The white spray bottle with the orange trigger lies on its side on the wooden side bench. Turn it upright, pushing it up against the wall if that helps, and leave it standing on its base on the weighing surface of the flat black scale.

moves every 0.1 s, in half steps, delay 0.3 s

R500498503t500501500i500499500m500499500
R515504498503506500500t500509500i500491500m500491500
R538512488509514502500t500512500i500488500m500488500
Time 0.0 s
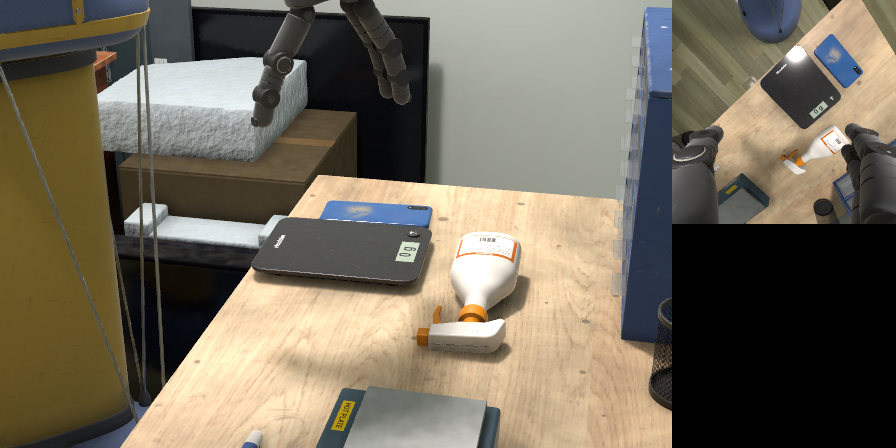C523 R497583556500600500586500550152t500408677i515590678m485590678e392464545

R561526477517524502500t500511500i500489500m500489500
R580540467524536503500t500509499i500490499m500490499
R588550461529544504500t500507500i500489500m500489500
R590554462529546504500t500506500i500491500m500491500e590592543
R587560462530546502500t500506500i500496500m500496500e593580558
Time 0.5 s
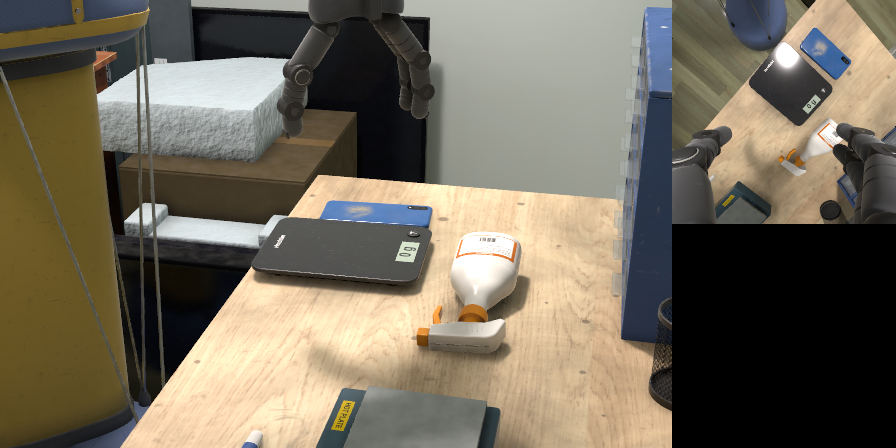C523 R506587552499600509592497538134t500421677i515577679m485577679e398470546

R583560464528544501500t500501500i500500499m500500499e595586571
R579564466527544503500t500504501i500494500m500494500e594606572
R578572470526544501500t500500499i500498500m500498500e580626566
R558566480521536500500t500502500i500497501m500497501e550620547
R534552492514524499500t500512501i500491501m500491501e523590523
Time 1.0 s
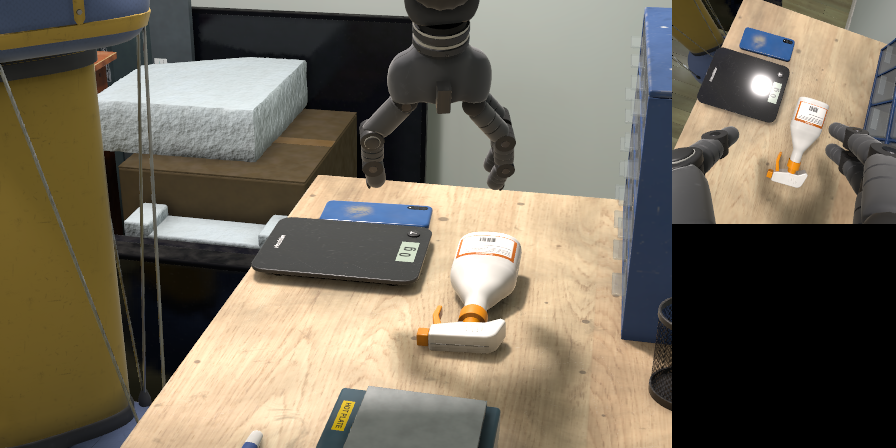C523 R529603542504593537600497497117t500429677i515568678m485568678e421493558

R513532501507514498500t500502500i500501500m500501500e503552505
hold
hold
R496496502
hold
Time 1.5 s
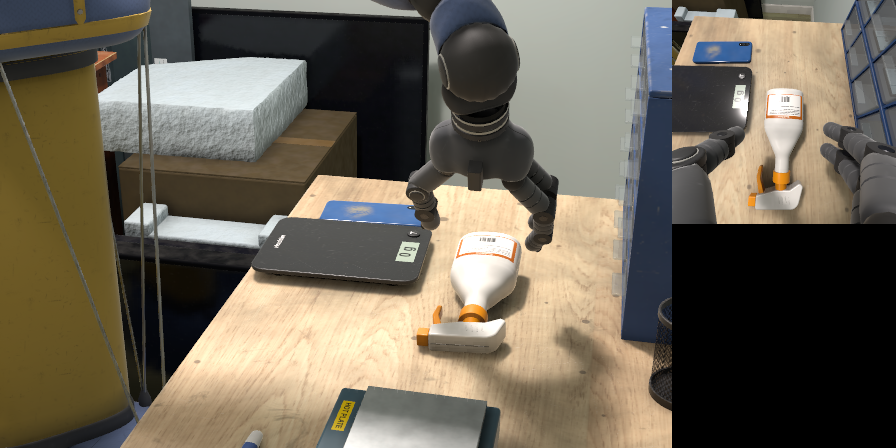C523 R541616538513587548596501473104t500436678i515562679m485562679e433515569

hold
hold
R495496506
hold
hold
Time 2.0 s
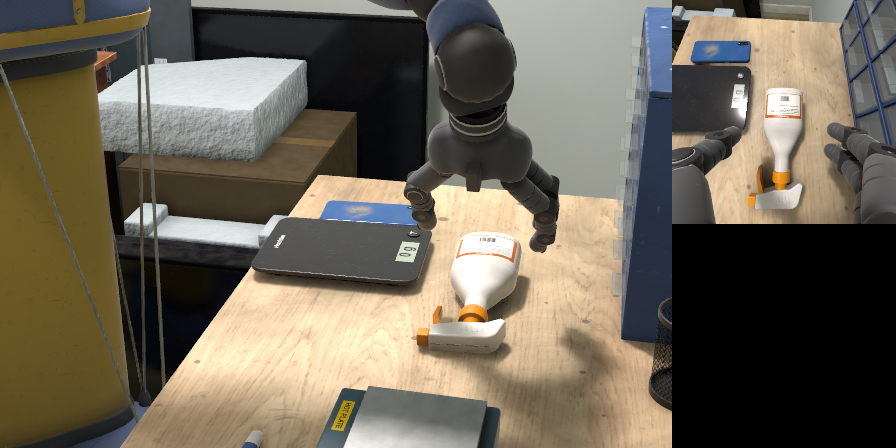C523 R541616538513587548596500473111t500432677i515566678m485566678e432515568

hold
hold
R501522517t500505500i500496500m500496500
R503546532500498500500
R507566544i500496500m500496500
R508572545499498501500t500501500i500499500m500499500
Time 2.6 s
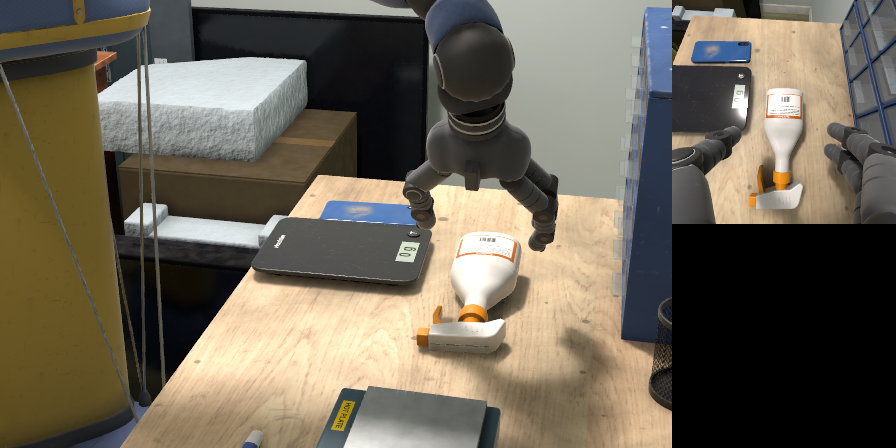C523 R541616538514587548596500473111t500432677i515566678m485566678e431515567

R505566542t500509500i500492500m500492500
R505550534499500499500t500499500i500498500m500498500
R501530523t500509500i500491500m500491500
R498518514t500497500i500503500m500503500
R498506506i500503500m500503500
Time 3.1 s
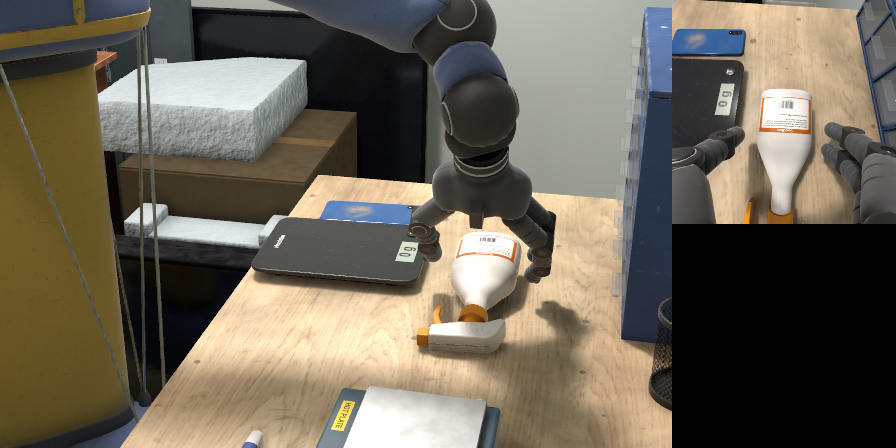C523 R543632548512587548597501475101t500438677i515561678m485561678e435525572

hold
hold
hold
hold
R495496503
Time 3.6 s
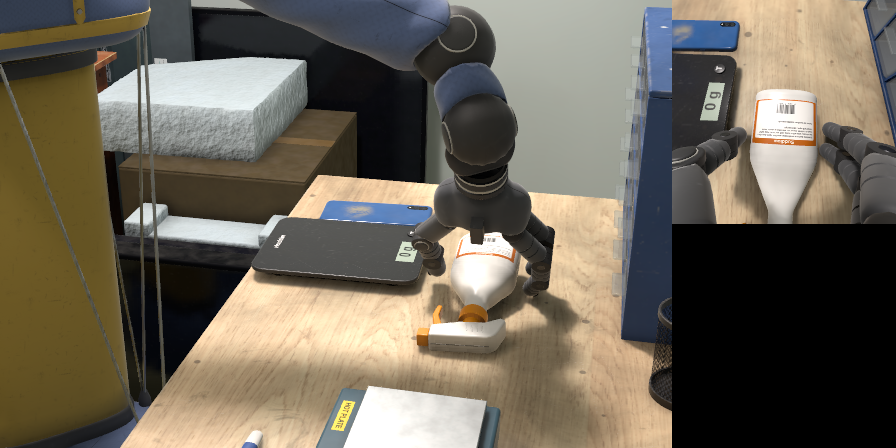C523 R544638551513587548597500475099t500439677i515560678m485560678e435529573

hold
R493496502
R495496503
hold
hold
Rt500505500i500496500m500496500
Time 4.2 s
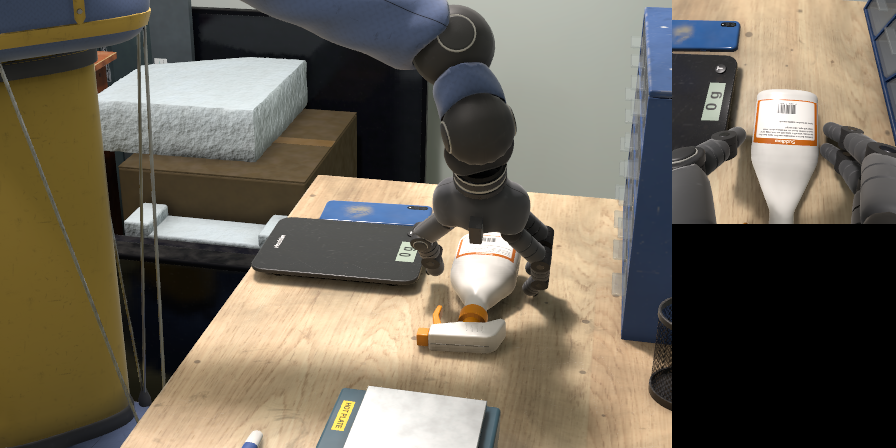C523 R544637550513587548597500475100t500438677i515561678m485561678e435528572

Rt500506500
Ri500496500m500496500
Rt500502500i500495500m500495500
hold
Ri500495500m500495500
Rt500502500i500495500m500495500
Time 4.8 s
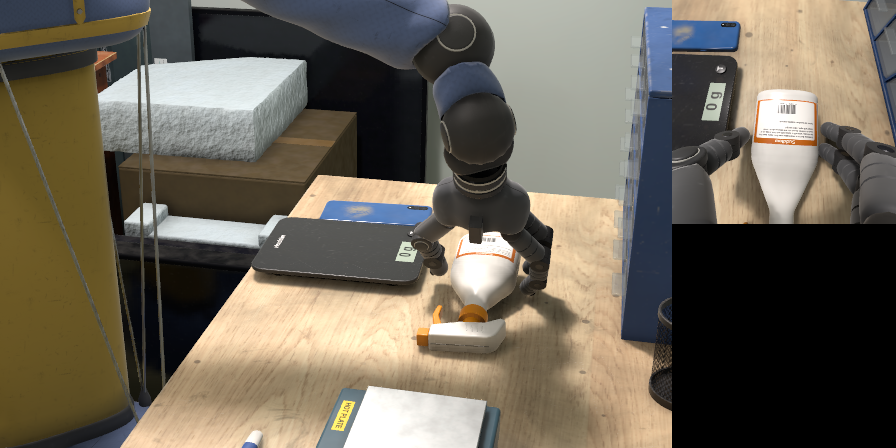C523 R544637551513587548597500475091t500444677i515557678m485557678e435528572

Ri500495500m500495500
Rt500504500i500495500m500495500
Rt500504500i500500499m500495500
Rt500504500i500501500m500495500
Rt500505500m500500499
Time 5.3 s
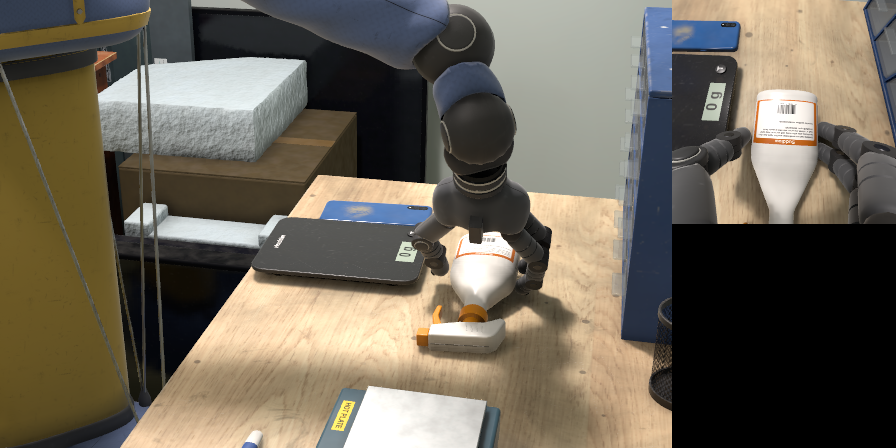C523 R544637551513587548597500475083t500445677i515551678m485550678e435528572

Rt500500499m500501500
Rt500509499i500492499m500493499
Rt500517497i500484498m500484498
Rt500525495i500479497m500478496
Rm500479497
R495492503t500527495i500480497m500478496
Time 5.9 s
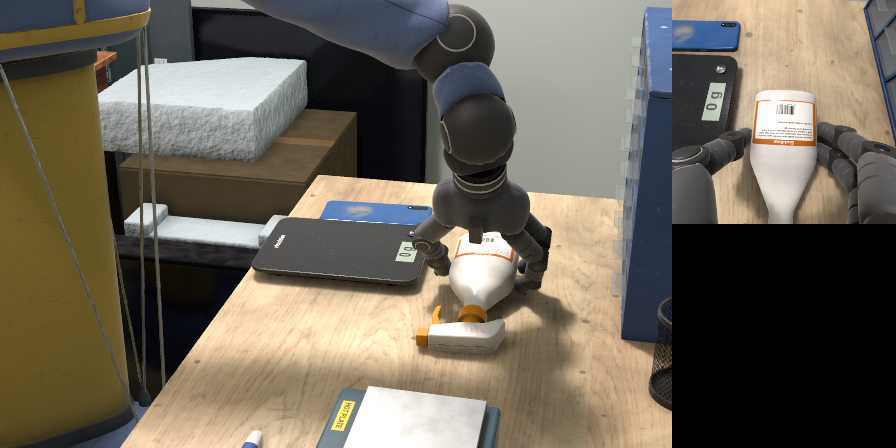C523 R544637551513587548597500475077t500449676i515550678m485548678e435528572

R495486503499498499500t500526495
R496476502494496498500
R495468503490492494500
R492462506485488490500
R486454506479484487500
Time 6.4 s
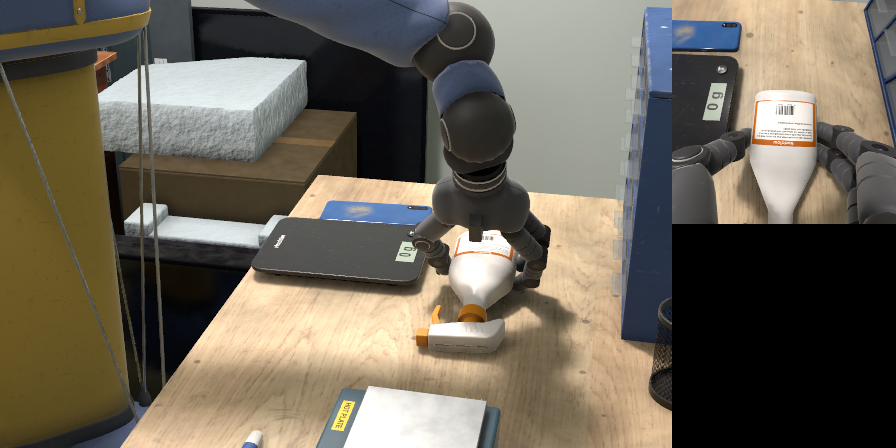C523 R544636551513587547597499476073t500451676i515548678m485546678e434527571

R484448509475482486500
R482446511474480485500
R480448514473478482500
R478450515473478482500e451432462
R471452517473478482500e453428469
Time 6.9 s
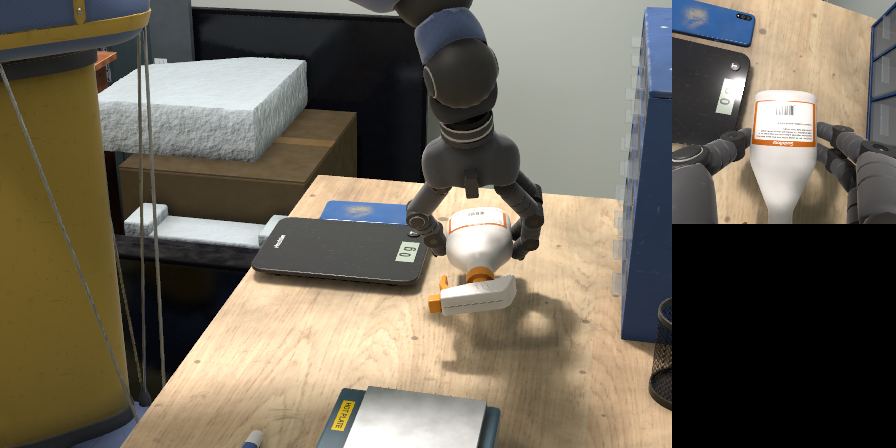C523 R542627552517593533598486490073t500451676i515547677m485546678e424511559

R469456520472478483500
R466462520472478483500
R464468522475478483500
R460480524475478483500
R459486525474478485500
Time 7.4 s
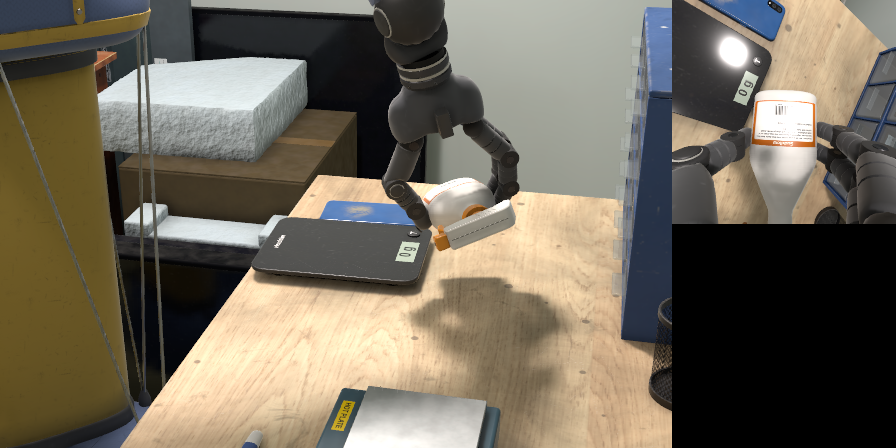C523 R535616555528595514594470515073t500451676i515547677m485546678e410491548

R458492527472478483500e468466488
R458494527472478483500e470468489
R456496525473478482500e471472490
R458496527475478483500
R456500525474478485500e471500482
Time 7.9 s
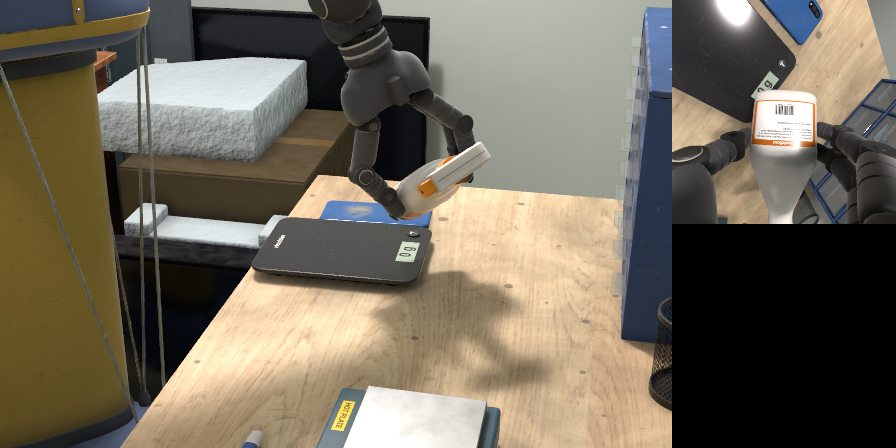C523 R525613560541591498583464542073t500451676i515547677m485546678e398478543

R458500524472478483500e460524467
R456504525473478482500e460528467
R456502525473478482500e458540466
R456502525472478483500e452554460
R458504524472478483500e442568454
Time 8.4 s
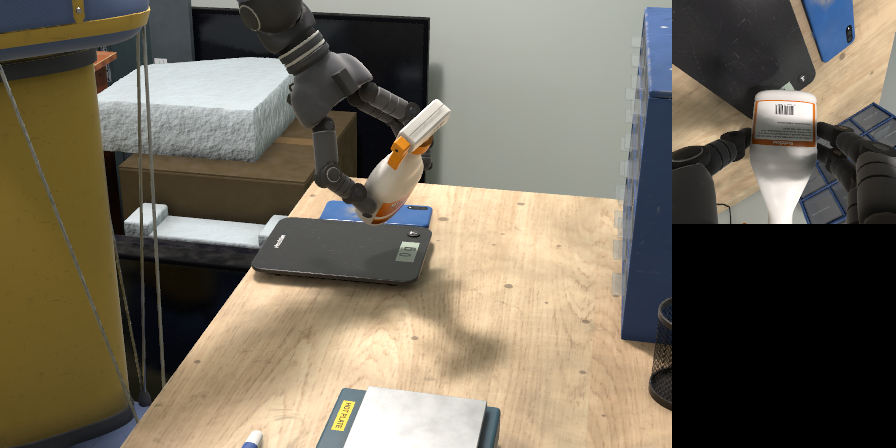C523 R514613566557581486566465566073t500451676i515547677m485546678e389475539

R460504524473478482500e436574454
R462506522473478482500e431586455
R464506522473478482500e428590458
R469504520473478482500e423596461
R473504516473478482500
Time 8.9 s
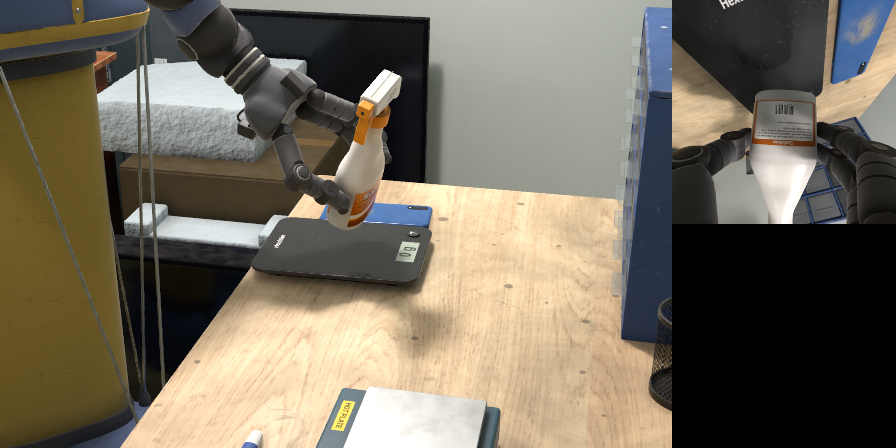C523 R503615572572567481546475585073t500451676i515547677m485546678e376488529

R478504513473478482500e435578474
R482502511476478482500
R485504508479482484500e435590483
R489502506485488490500e441580488
R495500506491492492500e463560494
